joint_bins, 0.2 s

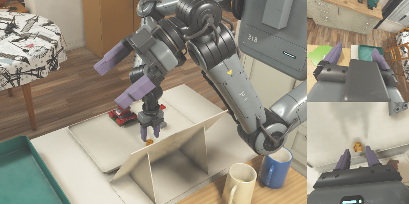R joints 35 67 -85 108 -48 -32 34, 268 -347 56, 0 0 -100, -99 12 0, 48. L joints 51 -10 -16 101 5 -98 14, 659 52 639, 79 -20 -58, -12 -98 17, 94. Torso joints 680. Base. Camera 939 553 984, -50 -66 -56, -81 59 3

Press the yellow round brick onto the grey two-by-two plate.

126 125 127 122 133 128 124 129 128 128 128 128 128 128 128 255 128 128 128 128
